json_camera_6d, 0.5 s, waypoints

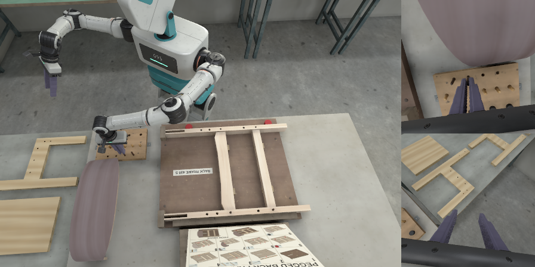R -731 -213 1090, -39 69 61, -63 -68 37, 54. L -397 89 1126, 0 48 88, -100 5 -3, 6. Base. Camera 1911, 0 -48 -88
{"right": {"position": [-0.731, -0.213, 1.090], "rotation": [-0.670, 0.244, -0.701, -0.634, -0.680, 0.369], "gripper": 0.054}, "left": {"position": [-0.397, 0.089, 1.126], "rotation": [0.059, 0.875, -0.480, -0.998, 0.052, -0.026], "gripper": 0.006}, "base": [0.000, 0.000, 0.000]}

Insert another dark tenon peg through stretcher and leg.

{"right": {"position": [-0.731, -0.213, 1.090], "rotation": [-0.671, 0.246, -0.699, -0.637, -0.674, 0.374], "gripper": 0.054}, "left": {"position": [-0.331, 0.063, 1.058], "rotation": [-0.183, 0.862, -0.473, -0.983, -0.158, 0.092], "gripper": 0.000}, "base": [0.000, 0.000, 0.000]}
